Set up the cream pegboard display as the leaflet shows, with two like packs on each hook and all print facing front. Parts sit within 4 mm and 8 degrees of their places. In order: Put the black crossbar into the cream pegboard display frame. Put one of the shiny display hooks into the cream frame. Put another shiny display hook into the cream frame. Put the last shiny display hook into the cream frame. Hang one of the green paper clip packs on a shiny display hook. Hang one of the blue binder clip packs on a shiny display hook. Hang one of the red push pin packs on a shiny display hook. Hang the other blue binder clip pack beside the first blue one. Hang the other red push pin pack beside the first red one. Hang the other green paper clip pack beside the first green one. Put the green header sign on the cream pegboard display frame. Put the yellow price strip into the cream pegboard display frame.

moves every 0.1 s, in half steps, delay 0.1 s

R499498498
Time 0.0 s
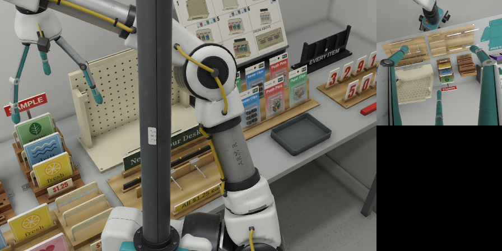C541 R429646448500600500401500514175t500404700i583548700m417548700e507617429

R499496498t500506500i495497500m505497500
R498492496t500512500i490494500m510494500e496496488
R498492496t500512500i490494500m510494500e495494485
Rt500511500i491495500m509495500
R498496496t500511500i490495500m510495500
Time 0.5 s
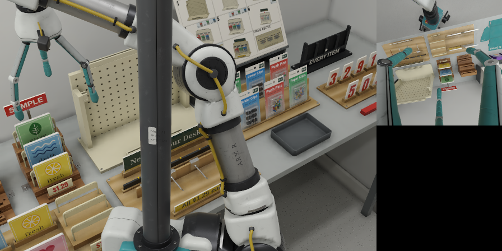C541 R429645448500600500401500514157t500415700i573542700m427542700e506617427

Rt500511500i491495500m509495500
Rt500511500i491495500m509495500
Rt500511500i491494500m509494500
Rt500511500i491494500m509494500
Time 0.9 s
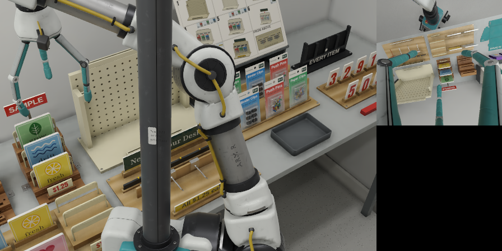C541 R429645448500600500401500514133t500428700i563537700m437537700e506616426

Rt500511500i490494500m510494500
R498498496t500511500i490495500m510495500
Rt500511500i490495500m510495500
Rt500512500i490494500m510494500
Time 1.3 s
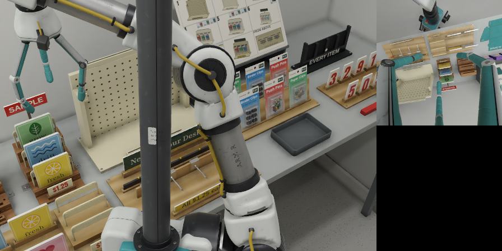C541 R429645448500600500401500514101t500444700i550529700m450529700e506616426

Rt500512500i490494500m510494500
Rt500512500i490494500m510494500
Rt500512500i489494500m511494500
Rt500512500i489494500m511494500
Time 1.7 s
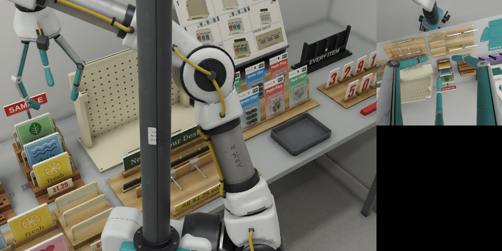C541 R428645448500600500401500514071t500460700i537521700m463521700e506616426

Rt500513500i489494500m511494500
Rt500513500i489494500m511494500
Rt500506500i489493500m511493500
Rt500506500i495497500m505497500
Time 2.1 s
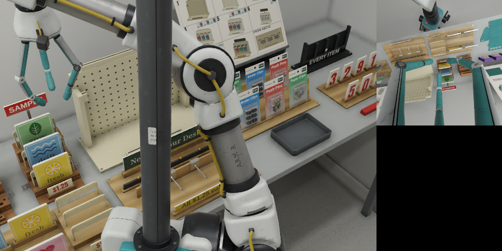C541 R428645448500600500401500514039t500477700i523514700m477514700e506616426

Ri495497500m505497500
Rt500507498i493496498m507496498 B500499501
Rt500501500i498499500m502499500 B500496506
Rt500499500 B501491514
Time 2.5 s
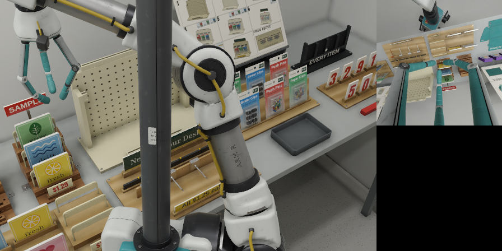C541 R428645448500600500401500514021t500484699i515509699m485509699e506616426

B502484524
B503477535
B503470545
B504465553
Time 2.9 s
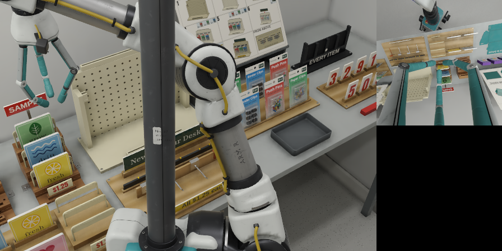C541 R428645444500600500400500508022t500483699i515509700m485509700e509616428

B505460561
B506456568
R501500497 B507452574
B508449579
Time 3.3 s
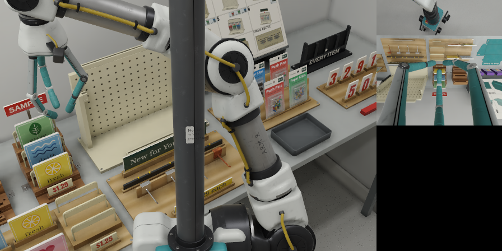C541 R435645435500600500400500491022t500483699i515509700m485509700e516616432

B509446583
B509445585
B509444586
B509444586
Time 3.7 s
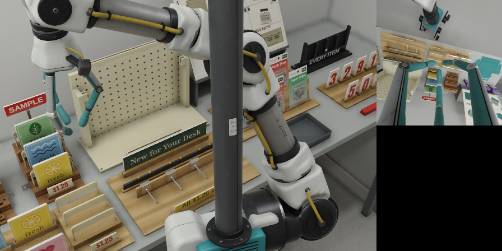C541 R444645423500600500405500468022t500483699i515509700m485509700e524616439

B509445585
B508447582
B507450578
B507453573
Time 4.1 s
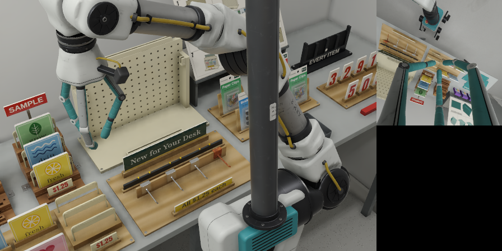C541 R455645415500600500414500449022t500483699i515509700m485509700e530616448

B507457567
B505461560
B504467551
B503472542
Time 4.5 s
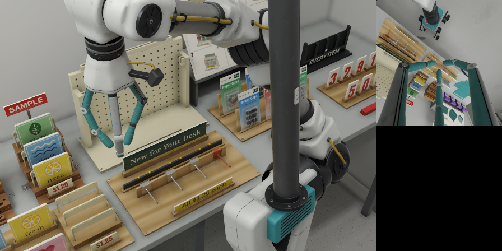C541 R468645409500600500428500431022t500483699i515509700m485509700e533616456

B503479533
B502485523
B501492512
hold
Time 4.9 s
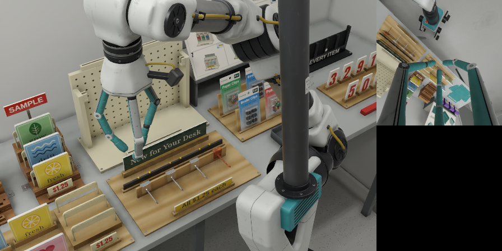C541 R474645408500600500434500425022t500483699i515509700m485509700e534616460

hold
hold
hold
hold
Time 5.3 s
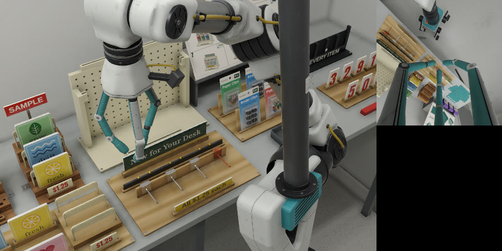C541 R475645407500600500435500424022t500483699i515509700m485509700e534616460

hold
hold
hold
hold
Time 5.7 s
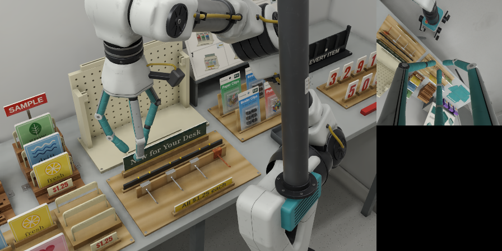C541 R475645407500600500435500424022t500483699i515509700m485509700e534616461

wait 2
R502500499e499492507
Re501486511
Re503482514
Re501480515
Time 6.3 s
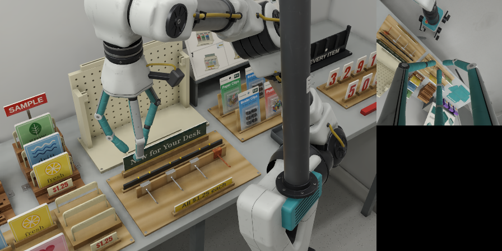C541 R475645407500600500435500424022t500483699i515509700m485509700e534615462

Re503476514
R499500498e504472516
Re505470518
Re505466518
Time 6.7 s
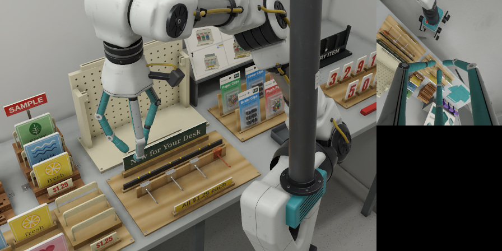C541 R475645407500600500435500424022t500483699i515509700m485509700e535611464

Re505464518
Re505460518
Re505458520
Re505456518
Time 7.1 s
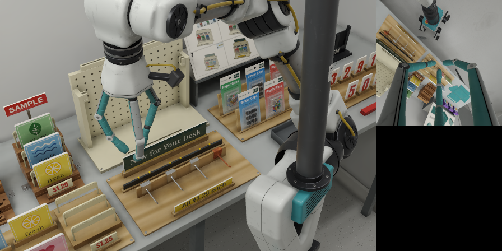C541 R475645407500600500435500424022t500483699i515509700m485509700e536606466

Re505454518
Re506452517
Re506450517
Re504450516
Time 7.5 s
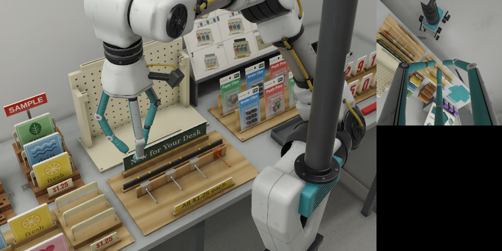C541 R475645407500600500435500424022t500483699i515509700m485509700e537598469

R501500497e503450514
Re503452514
Re502452513
Re500454513
